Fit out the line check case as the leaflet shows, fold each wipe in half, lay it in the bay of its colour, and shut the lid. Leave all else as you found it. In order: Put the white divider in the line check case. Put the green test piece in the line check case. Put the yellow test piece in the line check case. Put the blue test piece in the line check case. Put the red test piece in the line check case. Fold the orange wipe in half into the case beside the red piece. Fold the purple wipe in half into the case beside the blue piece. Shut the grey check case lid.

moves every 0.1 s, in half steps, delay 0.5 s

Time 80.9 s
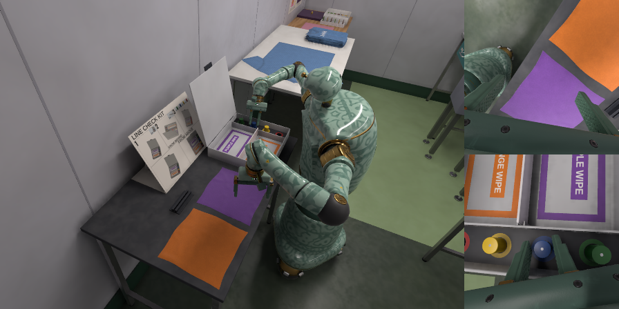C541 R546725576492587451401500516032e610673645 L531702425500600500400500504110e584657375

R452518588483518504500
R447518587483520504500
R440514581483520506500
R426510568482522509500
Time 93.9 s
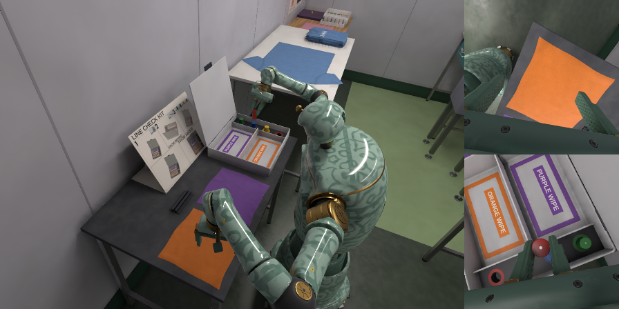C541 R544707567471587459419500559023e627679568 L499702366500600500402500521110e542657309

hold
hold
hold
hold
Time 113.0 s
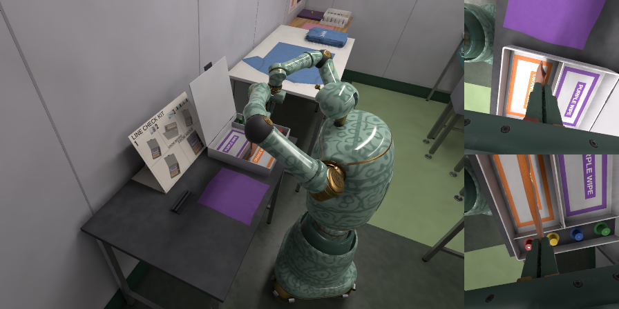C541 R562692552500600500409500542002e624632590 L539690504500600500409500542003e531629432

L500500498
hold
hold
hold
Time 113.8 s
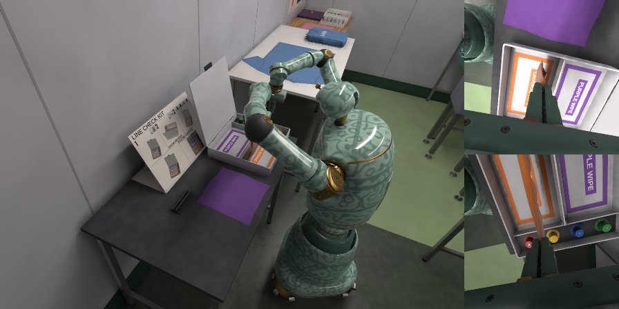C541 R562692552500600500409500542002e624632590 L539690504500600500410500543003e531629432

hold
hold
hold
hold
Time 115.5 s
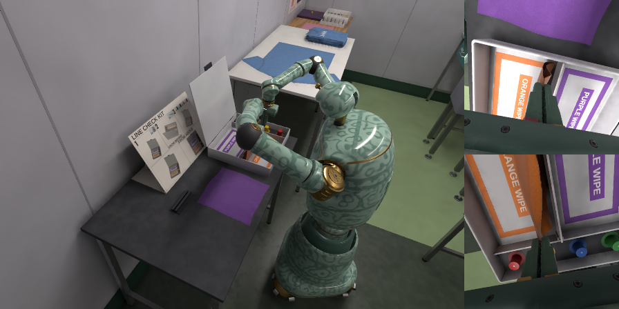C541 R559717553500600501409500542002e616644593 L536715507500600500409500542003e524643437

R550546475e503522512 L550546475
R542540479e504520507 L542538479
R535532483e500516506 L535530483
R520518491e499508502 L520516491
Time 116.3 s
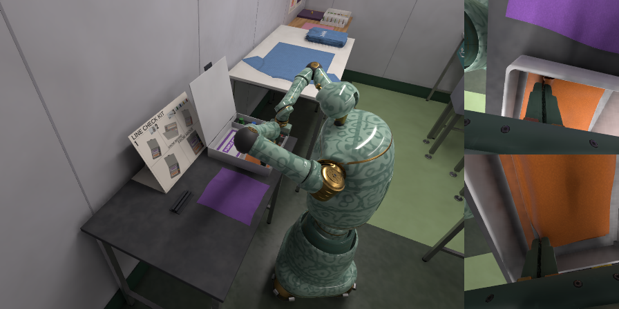C541 R578737544500600501409500542002e618653597 L556735498500600500409500542003e523649441

R500500500500500502514 L502498500500500500515
R500500500500500500500 L500498500500500500514
R502498500 L500496500
R502496500 L500494500
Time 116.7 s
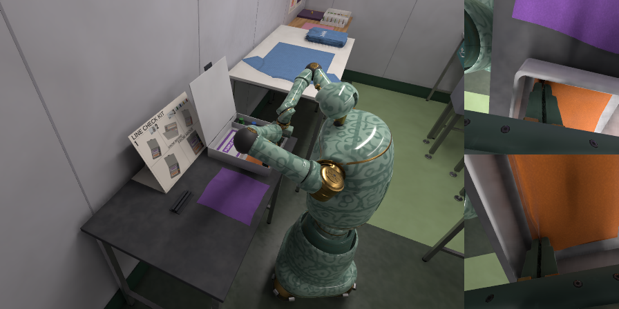C541 R579737544500600500409500542002e618653597 L556735498500600500409500542003e523649441

R500490500 L502490500
R500468500 L502468500
R500444498 L497444497
R495420489 L490424484
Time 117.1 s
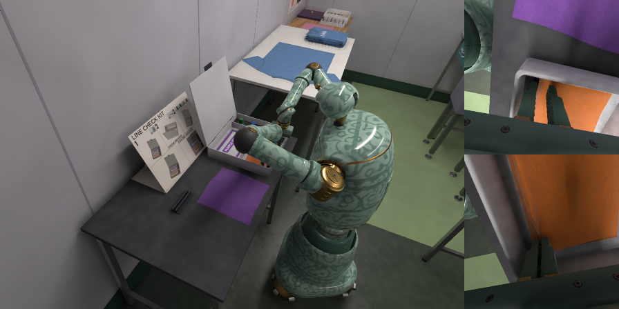C541 R579737544500600500409500542002e618653597 L556735498500600500409500542017e523649441

R484410475 L478418468
R465430451 L457440445
R447458429500502500500 L444470425500502498500
R438482415e404474435 L436490415
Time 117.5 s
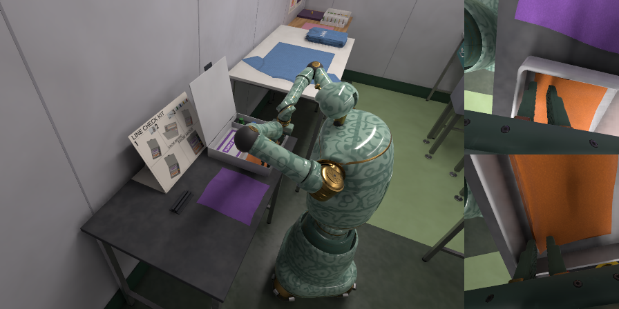C541 R579731544500600500409500542016e620650597 L556728497500600500409500542017e524645439

R435494413 L435498413
R435498413 L437500411
R435500413498502500500 L435502413498502500500
R435502411 L435502413
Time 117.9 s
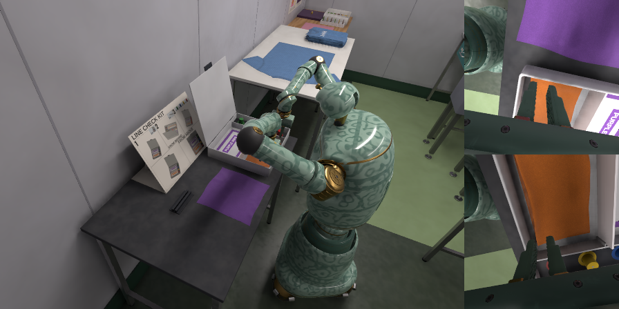C541 R571716534500600500409500542016e613641591 L548715486500600500410500543017e524639421

R435500411 L435502413
R435500411500502502500 L435500411498502500500
R435500411 L435500413
R435500413 L435502413
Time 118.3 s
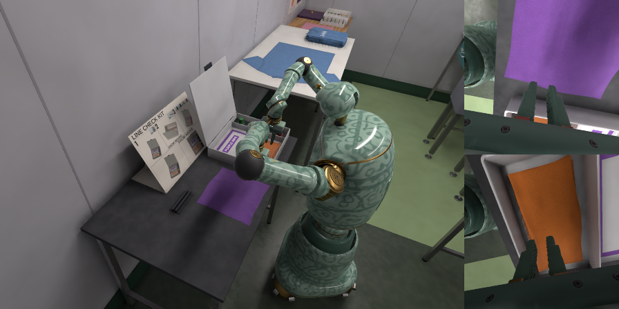C541 R557715516501600500410500543016e593639575 L533715468500600501410500544017e524644397

R439500418499502502500 L436502417
R448502432 L448502431500502500500
R463500449 L465502449
R481500474 L481500474
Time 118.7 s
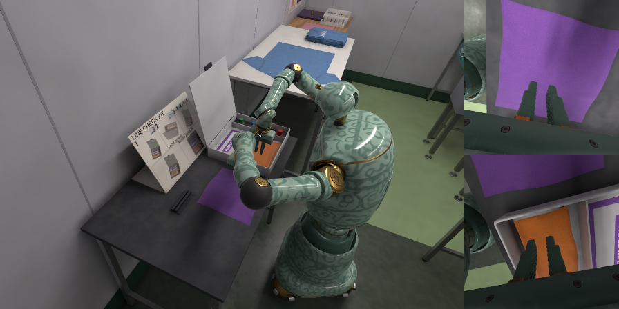C541 R543715497501600501410500544016e579641556 L519715449500600500411500545017e530652377

R494500493 L494500491
hold
L502500500
R500504498500500500520 L502504500498500500520
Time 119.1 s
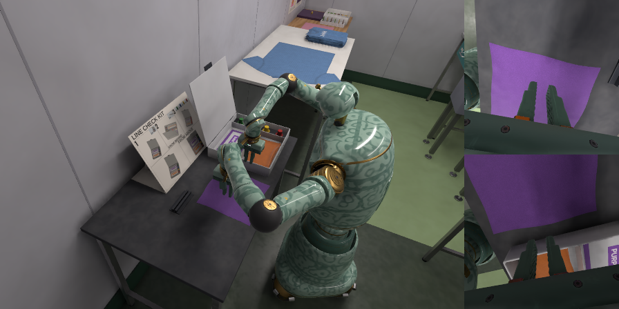C541 R532715482501600501411500545016e573645540 L508715434501600501411500546017e535658367

R500524500 L500522502e497500503
R501548504498502500500 L497544503500500502500e495506503
R503570503 L495562503
R503582503498502499500 L497572503502502501500
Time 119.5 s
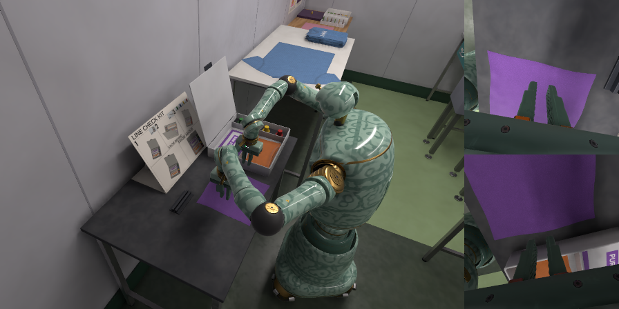C541 R531715481500600500411500545016e572645539 L507715433500600501411500546017e536659366

R503570503 L499562502
R502552501 L500546500
R502538501 L502534500
R502532500 L502530500
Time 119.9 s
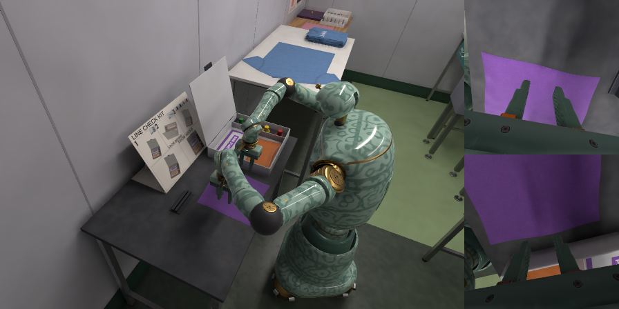C541 R531725482500600499411500546036e571651540 L506724434500600500411500546037e534660367

R500518500 L500518500
hold
L500504500
hold
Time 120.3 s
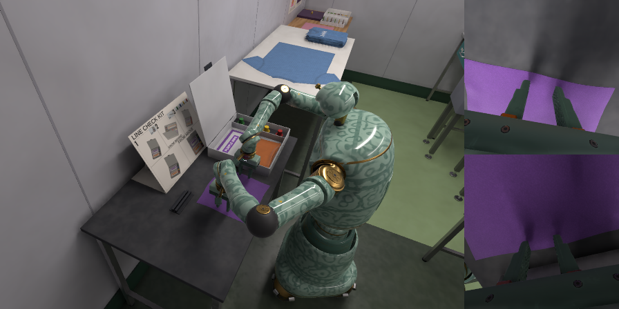C541 R532738482501600499411501547036e569658540 L505736434499600501411499546037e533665368

R500506500500500500493 L500504500500500500493
hold
R500508500 L502506500500500498493
R500506500500500500493 L502504500
L502504500500500500493
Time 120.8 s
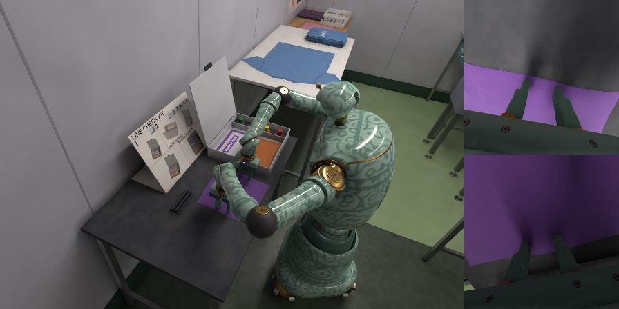C541 R532740482501600499412501547036e568659539 L505738434499600501411499546036e533666368

R500506502500500500493
R500508502 L502506500500500498494
R500506502500500500493 L502504500
L500504500500500498497
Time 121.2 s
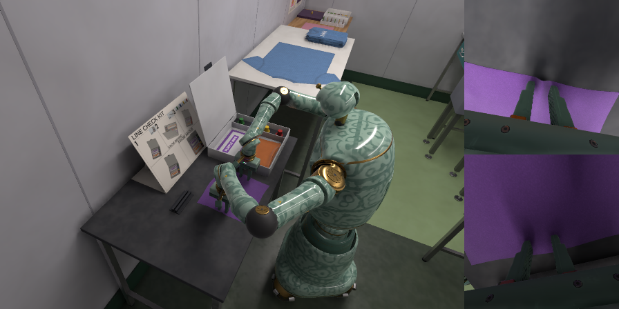C541 R532740482501600499412501547023e568659539 L505738434499600501411499546023e533666369

R500506500500500500496
R500508500 L502506500500500500497
R500506502500500500497 L502504500
hold
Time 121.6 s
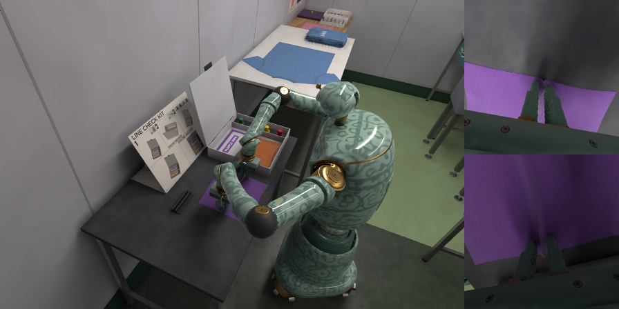C541 R532740482500600499412501547011e568659539 L505738434499600501411499546010e533666369

hold
R499478502 L502476500
R499446502 L500444500500500498504
R502418500500500500504 L500418500
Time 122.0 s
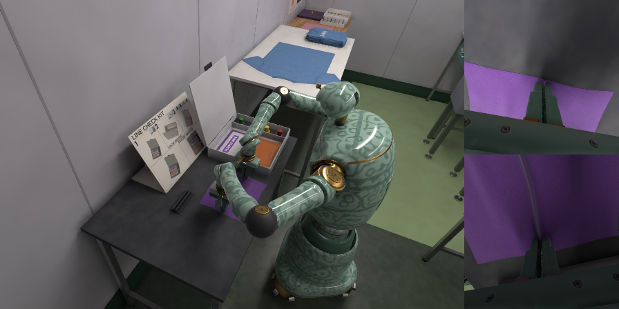C541 R532740482500600499412501547002e568659539 L505738434498600501411498546002e533666369

R504404499 L502404500
R502400500 L500402500
R500398500 L499400502e509454504
R502398501 L499400504
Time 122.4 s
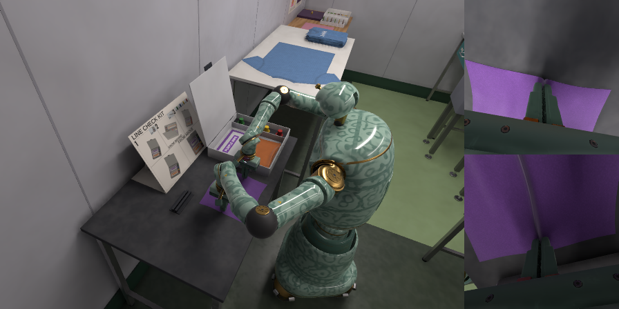C541 R531735482500600499412501547002e569656540 L505732434499600501411499546003e533664368

R504402507 L499402511
R499412529500500502500 L497416538500498502500
R496428559503498503500 L496436569501498504500
R495456588503498503500 L496464594501498506500
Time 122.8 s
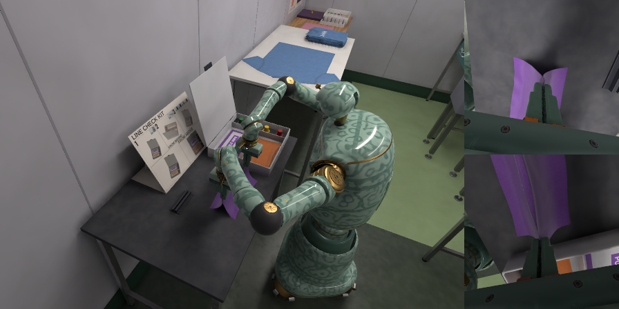C541 R531713482500600499412501547002e573644540 L505711434499600501411499546003e536656367

R493484605503498505500 L496484608501498506500
R493498611503498505500 L496496610503498505500
R493500613505498505500 L495498613504498507500
R493498613505498505500 L497498612504498507500e480478596
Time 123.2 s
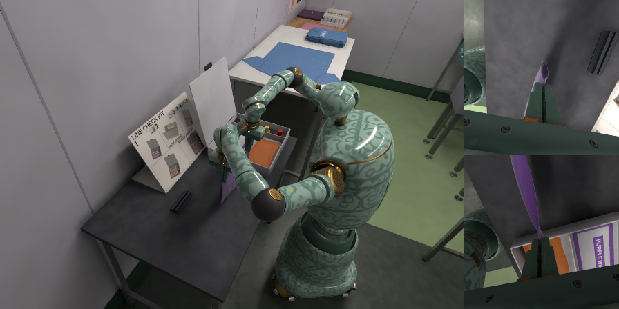C541 R531694488499600499411499546002e579634544 L505694442498600501411498546003e534646375

R493498611505498505500 L496496610506500507500e487482596
R493498611504500507500 L494496611506500507500
R493498611504500507500 L494498611504498507500
R493498613505498505500 L495498613504498507500
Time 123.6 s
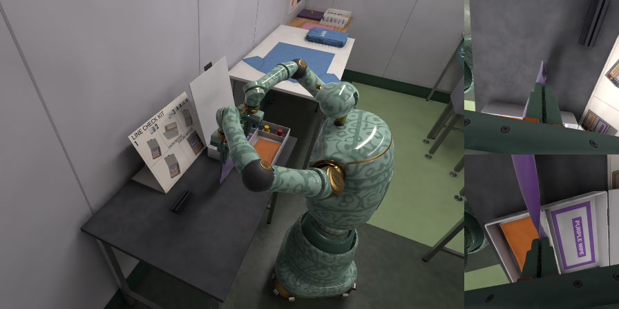C541 R529692512495600501411495545002e586632559 L504691466494600502411494544003e527639395

R493498613505498505500 L495496613504498507500
R492498609504498507500 L494496611504498507500
R493498605504498507500 L495498606506498509500
R495500588505498505500 L497498589
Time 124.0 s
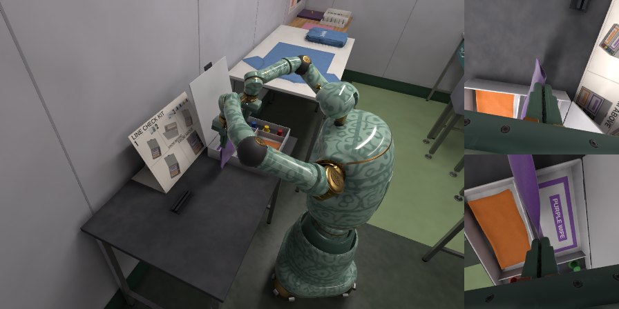C541 R527692536490599503411490544002e595634572 L504691490490599504411490544003e525636417

R497498563 L499498562503500505500
R498498532502500501500 L497498530e514502530
L498500509
hold
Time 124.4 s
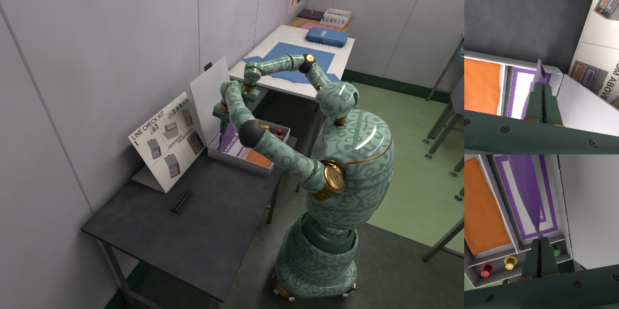C541 R526692560486599506410485542002e602636581 L503690514486599506411485542003e528638440

R501498498
hold
hold
hold
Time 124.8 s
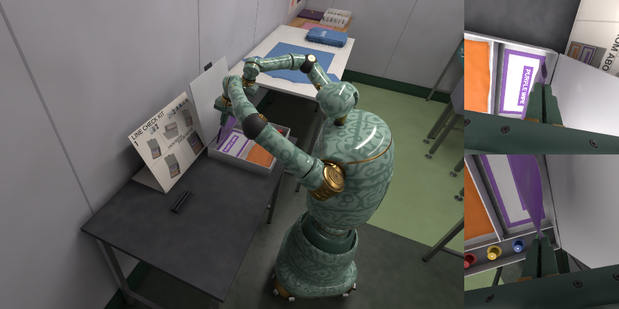C541 R525692569484599507410483541002e604637583 L503690523484599507411483542003e531640449

hold
hold
hold
hold
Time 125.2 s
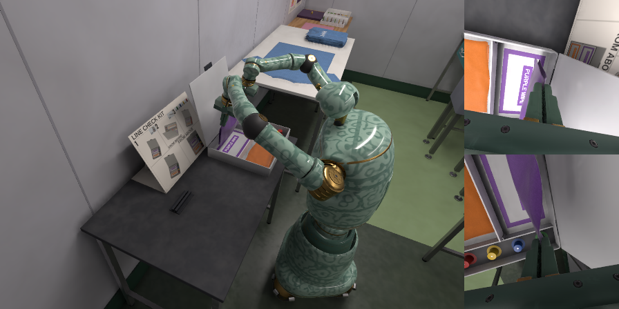C541 R525692569484599507410483541002e604637583 L503690523484599507411483542003e531640449

hold
hold
hold
hold
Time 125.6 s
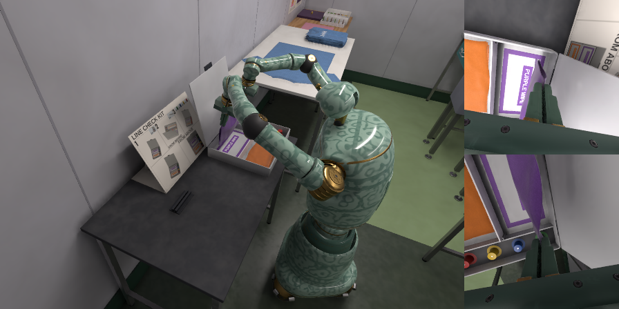C541 R525692569484599507410483541002e604637583 L503690523484599507411483542003e531640449

hold
hold
hold
hold
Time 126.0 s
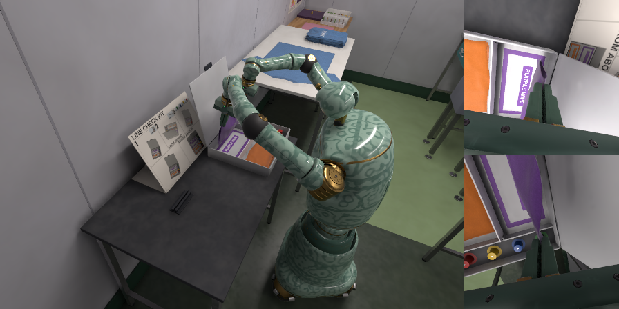C541 R525692569484599507410483541002e604637583 L503690523484599507411483542003e531640449

hold
hold
hold
R489518505 L489516505
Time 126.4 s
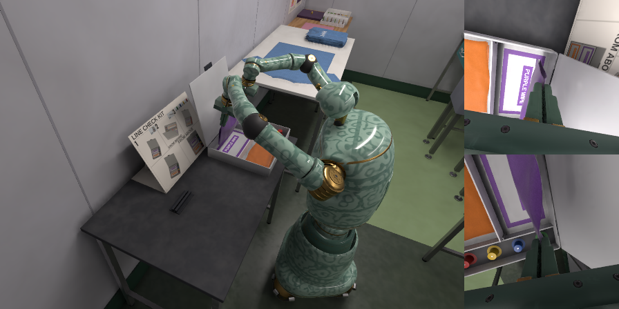C541 R525692569484599507410483541002e604637583 L503690523484599507411483542003e531640449

R476538510 L475536508
R467552514 L466552513
R467556514 L466556513
R480560509 L481560507
R496564501 L496564501
R517562492500500500500 L517562492500500500500e488514486
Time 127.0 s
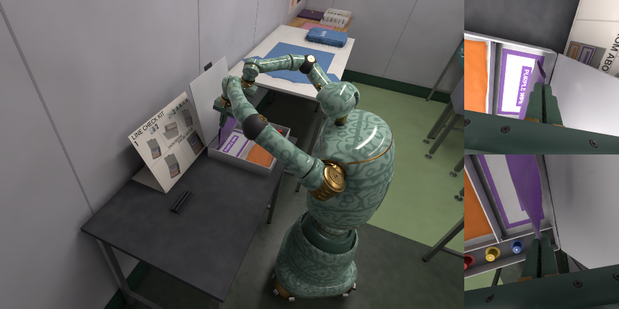C541 R522696570485599507410483541002e601640583 L500694524485599507411483542003e530643450

R533558486497500497500 L535558483499498496500
R543554481497500495500 L544552479496500493500
R546552478496500493500e516512517 L546550476496500491500
R548552478496500491500 L548550478496500491500
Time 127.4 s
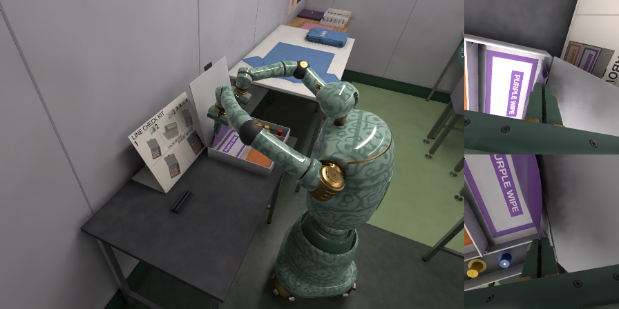C541 R518710572485599507410483541002e597647583 L495707525484599507411483542003e528652453

R550550477496500491500 L551550475496500491500
R550548477495500489500 L551548475495500489500
R550546477495500489500 L550546477495500489500
R544540479495500489500 L544540479495500489500
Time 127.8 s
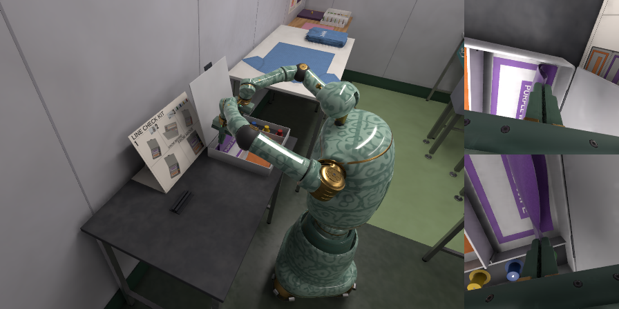C541 R526722568488599505410487542002e600651587 L503720522488599505410487542003e525653449

R535532483496500491500 L537532483496500491500
R522518490 L522518490
hold
R502500500
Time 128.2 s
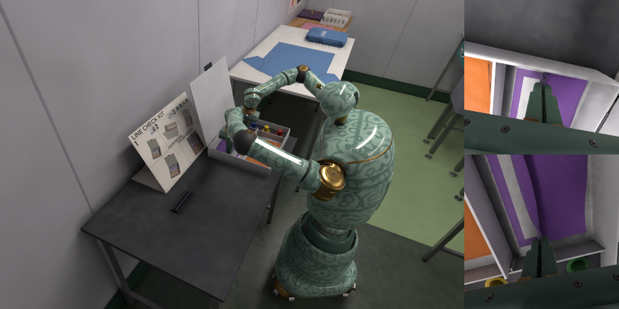C541 R537733563496600502409495542002e602655590 L514731517495600502409495542003e523657446

hold
hold
hold
R500496498500500500514 L500496500500500500514
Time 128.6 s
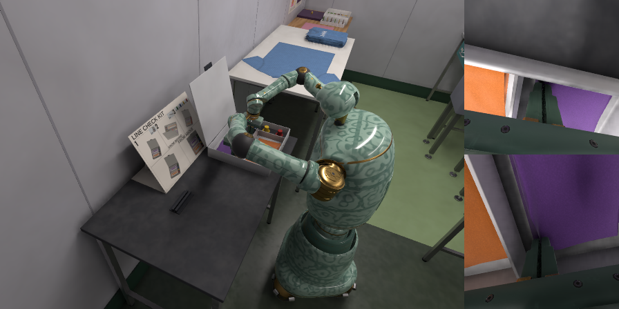C541 R541738561500600500409500542002e603657591 L519735514499600500409500542003e522659445

R500494498
R502494500 L502494500
R502490500 L502490500
R502468500 L500466500
R500440500 L501440496e505462488
R500412500 L502420477e505444472
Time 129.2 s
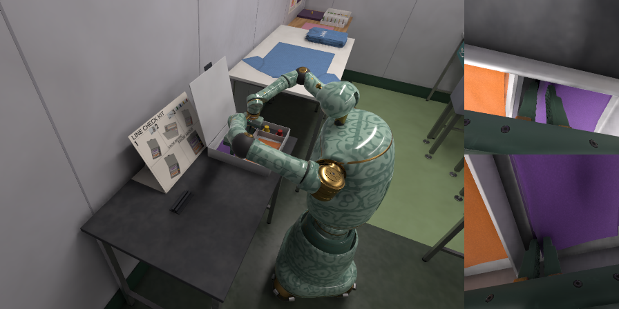C541 R541737561500600500409500542016e602656591 L519735514499600500409500542017e522659445

R500400498498502500500 L503418454e502442448
R495414497495512503500 L506442424e495452423
R489438499489522507500 L508474401500500498500
R485452498484528510500 L507490389
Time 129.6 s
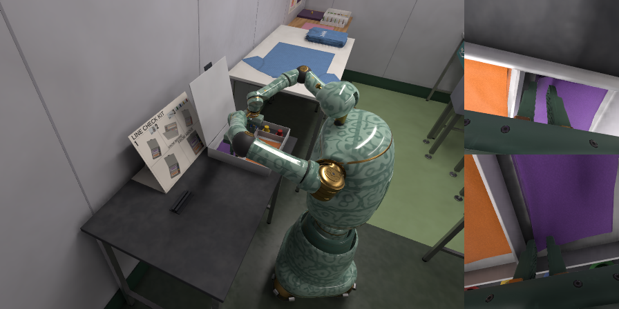C541 R541730561500600500409500542016e604653591 L519728514500600500409500542017e523654444

R483458498483532513500 L508496385
R481458499484532512500 L509500387
R481454499484532512500 L509500387
R473444498485532514500 L509500387
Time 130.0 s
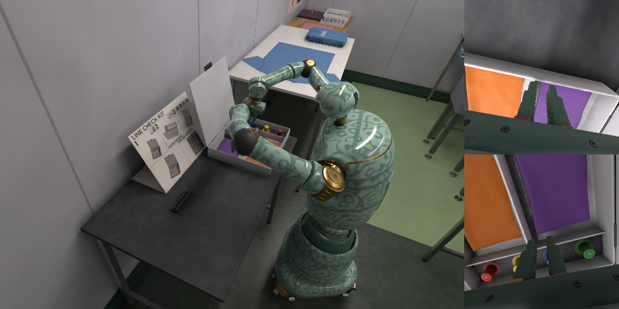C541 R540712561497600496413499550016e608646590 L520716499499600501409499542017e522644428

R465430500488532517500e509480496 L509500388
R459420502490532519500 L509500387
R457416500492532518500 L509500387499500496500
R455412501492532518500 L509500387
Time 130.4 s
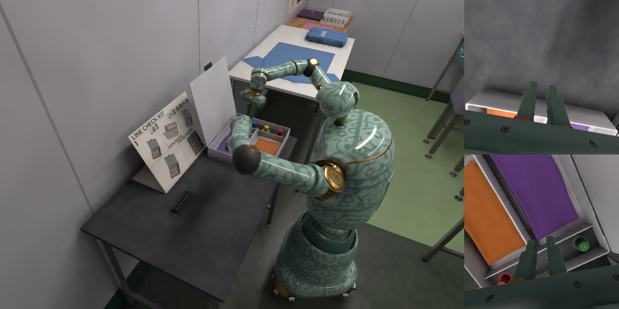C541 R536703561486598486428499569016e612646592 L521715475499600501409499542017e523644404

R455412503492532518500 L509500388
R457414502493530520500 L507500389
R457412502493530520500 L507502389
R455412503493532520500 L507502389
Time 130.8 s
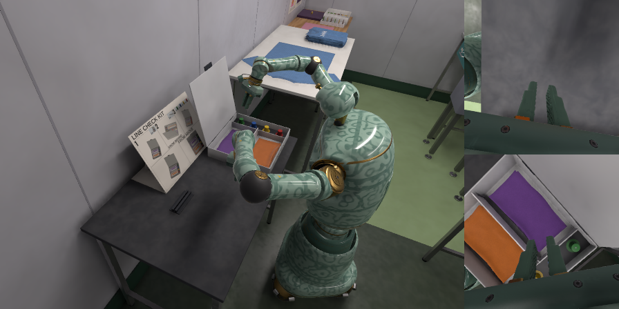C541 R527687561469594484447497585016e613641591 L522715450499600501409499542017e530649378

R454414505493532520500 L507500389
R450418504493532520500 L507500387
R446422505493532520500 L506502391498500500500e585568462
R449436509497532519500 L505502412
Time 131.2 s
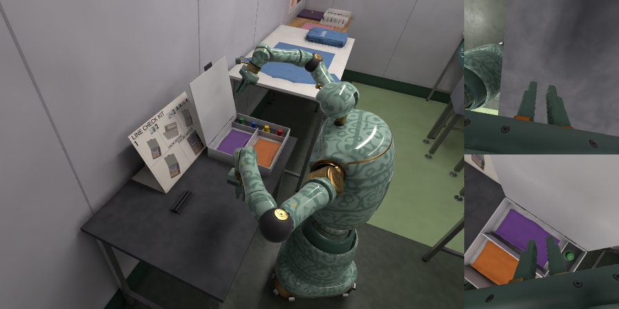C541 R517668562453588488469497595016e611636587 L523715426500600501409499542017e545662356

R450448513503532520500 L504500435
R448454513505532521500 L503500464
R445456512505532521500 L502500485
R443456512505534521500
